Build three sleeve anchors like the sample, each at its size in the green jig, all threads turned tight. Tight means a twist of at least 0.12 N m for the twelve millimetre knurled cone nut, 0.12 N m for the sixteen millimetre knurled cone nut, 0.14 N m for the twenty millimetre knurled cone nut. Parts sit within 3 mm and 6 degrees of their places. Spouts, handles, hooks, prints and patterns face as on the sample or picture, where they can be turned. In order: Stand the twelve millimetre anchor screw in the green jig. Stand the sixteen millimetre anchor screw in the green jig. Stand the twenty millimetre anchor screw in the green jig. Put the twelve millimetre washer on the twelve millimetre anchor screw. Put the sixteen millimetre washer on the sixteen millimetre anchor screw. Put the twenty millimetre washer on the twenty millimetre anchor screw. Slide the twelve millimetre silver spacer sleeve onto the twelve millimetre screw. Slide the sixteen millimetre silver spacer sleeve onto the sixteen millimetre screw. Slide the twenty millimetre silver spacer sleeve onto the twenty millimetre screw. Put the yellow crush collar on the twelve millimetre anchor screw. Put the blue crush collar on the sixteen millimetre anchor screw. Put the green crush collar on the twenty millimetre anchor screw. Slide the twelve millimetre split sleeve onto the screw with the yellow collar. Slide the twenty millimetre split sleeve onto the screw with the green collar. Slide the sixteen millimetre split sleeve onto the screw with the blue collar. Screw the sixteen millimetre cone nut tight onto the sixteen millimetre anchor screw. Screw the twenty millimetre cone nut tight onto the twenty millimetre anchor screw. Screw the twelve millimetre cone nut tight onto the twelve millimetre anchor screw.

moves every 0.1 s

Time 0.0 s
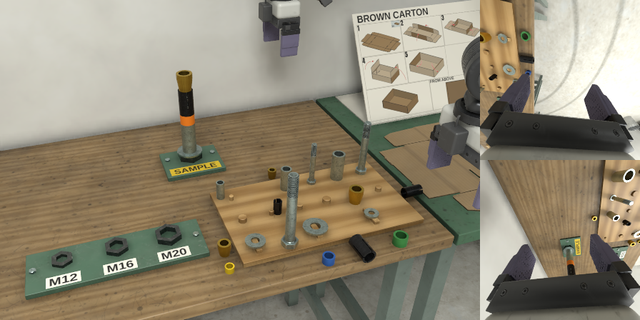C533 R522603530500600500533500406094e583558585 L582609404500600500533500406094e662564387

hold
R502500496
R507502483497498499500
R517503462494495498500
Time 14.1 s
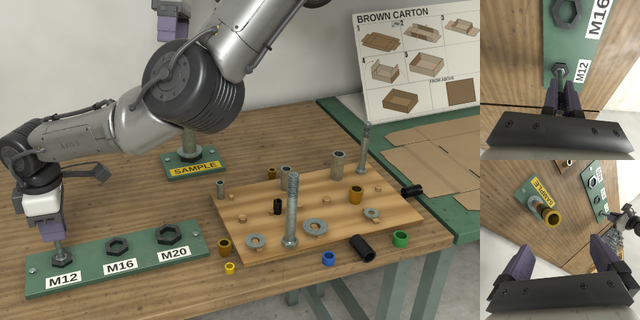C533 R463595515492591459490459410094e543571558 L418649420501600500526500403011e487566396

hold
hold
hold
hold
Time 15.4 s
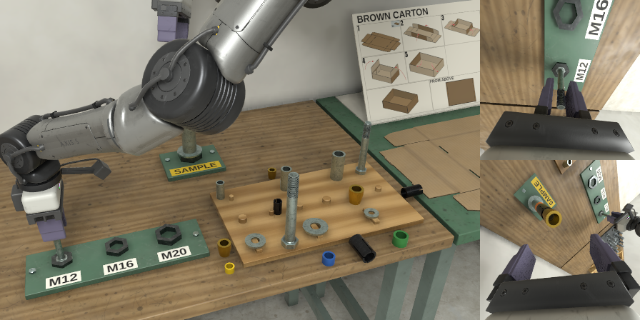C533 R463595515492591459490459410094e543571558 L418646421501600500526500403023e487566395

L501464499e503493474
L504454501
L516456507
L530466515500500500506
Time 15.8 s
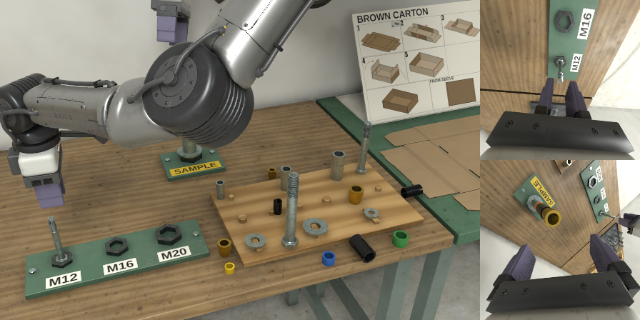C533 R463595515492591459490458410094e543571558 L420630422500600500526500403023e490563383

L543482520500499499500
L548494522
L551500523
L551501524501499499500
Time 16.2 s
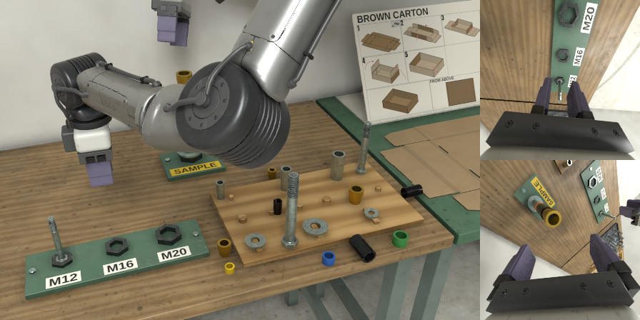C533 R463595515492591459490458410094e543571558 L443625432501600500527500404029e499566377

L551500524
L550500524500499499500
L550500523500499499500
L550501524e520510501
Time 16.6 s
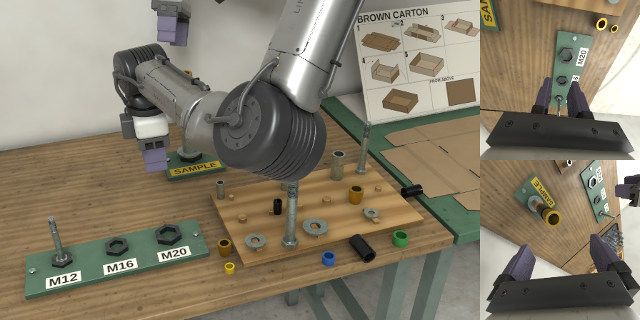C533 R463595515492591459490459410094e543571558 L465625443502600501528500404029e509571376

L550501523500499499500
L550500523
L550500523500499499500
L550500523501499499500
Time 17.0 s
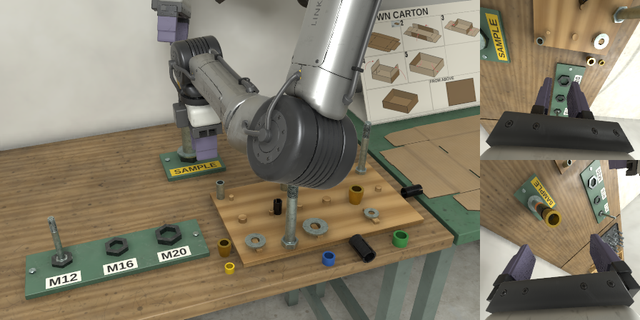C533 R463595515492591459490459410094e543572558 L486625453503600501530500404029e519576378

L550500523
L550500524500499499500
L549500524
L549500523500499499500e524509515
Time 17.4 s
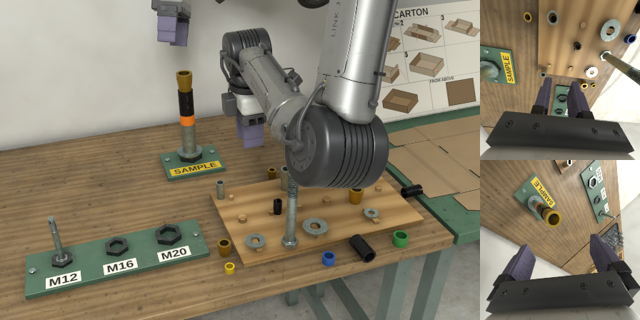C533 R463595515492591459490459410094e543572558 L508625463504600501531500405029e530581384

L550500523
L550499523501499499500
L550499523
L549500523500499499500
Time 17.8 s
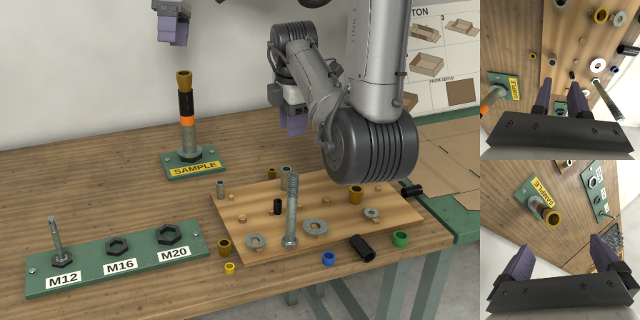C533 R463595515492591459490459410094e543571558 L529624473505600502532500405029e542584392

L550500523500499499500e527505520
L551500524
L550500523500499499500
L550500523
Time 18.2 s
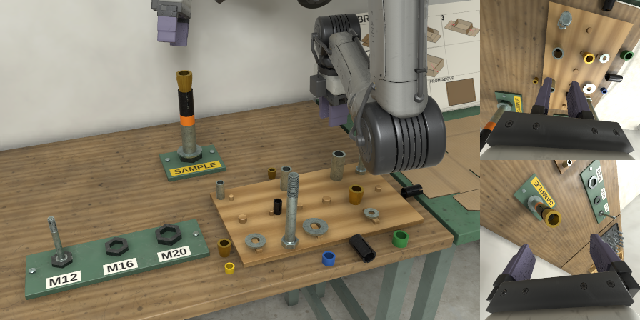C533 R463595515492591459490459410094e543571558 L551624484506600502534500406029e555586401

L549500522
L547500522e524498519
L534506516501500499500
L519512509
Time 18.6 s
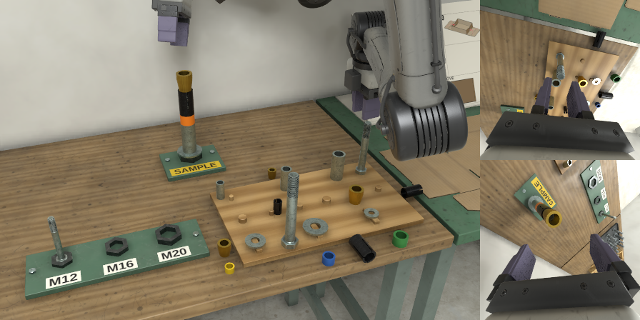C533 R463595515492591459490459410094e543571558 L568626492506600502534500406029e565585409

L508510503
L503504501
hold
hold
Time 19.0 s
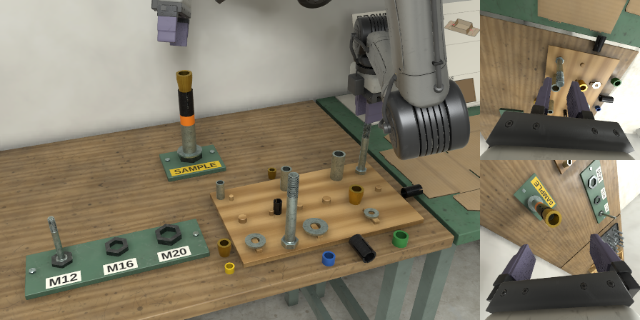C533 R463595515492591459490459410094e543571558 L569628492507600503534500406029e566585409

L501508500
L503517501
L502523500
L501526500
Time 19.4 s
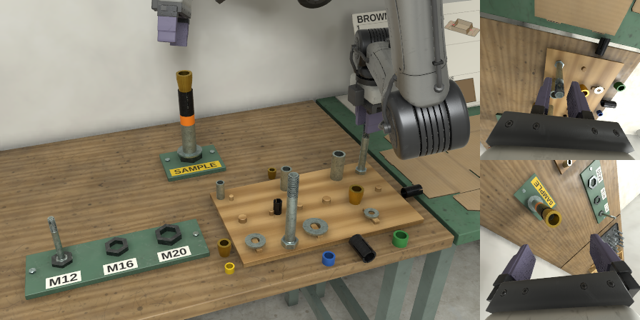C533 R463595515492591459490459410094e543571558 L570636492507600503534500406029e566585410

L500524500e495502502
L500518500e495502502
L499510500
hold
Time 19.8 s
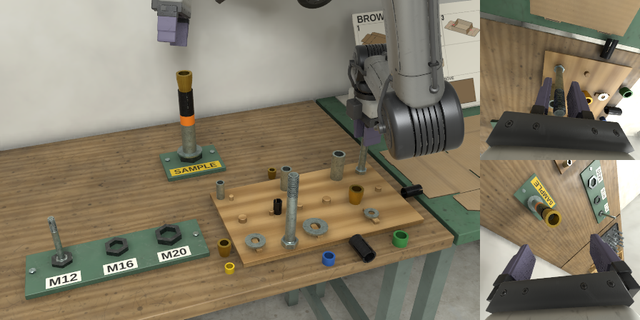C533 R463595515492591459490459410094e543572558 L570642492507600503534500406029e565585410

hold
L500500500500500500479
hold
hold
hold
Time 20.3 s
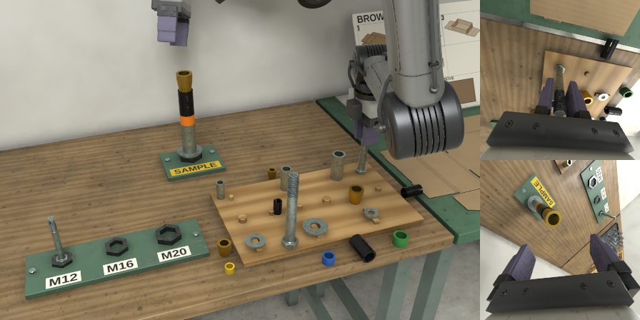C533 R463595515492591459490459410094e543572558 L570642492507600503534500406019e565585410

hold
hold
hold
hold
L500489500
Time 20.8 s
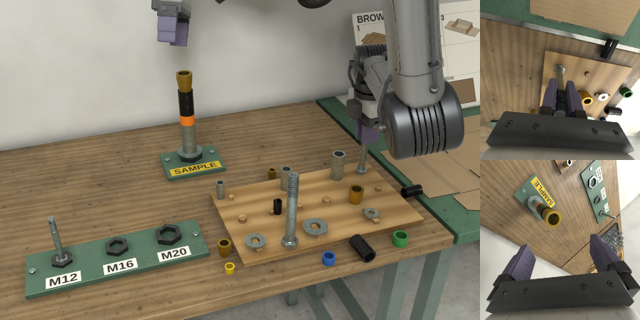C533 R463595515492591459490459410094e543572558 L570642492507600503534500406015e565585410

L500476500
L500461500
L497452499e503499499
L485454493500499500500e496500496
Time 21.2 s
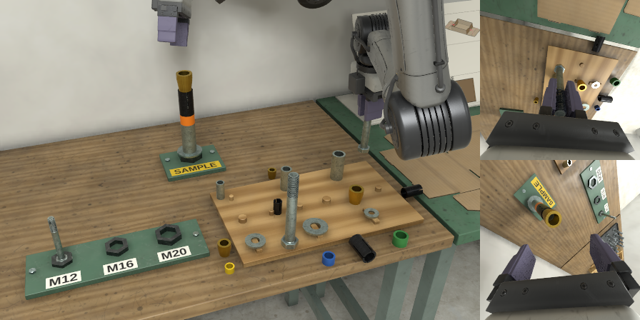C533 R463595515492591459490459410094e543572558 L569625492507600503534500406015e567585409

L471464487e489501491
L460481481500496500500e484502485
L454496478499493500500e480501481
L451504476499492500500e479500479
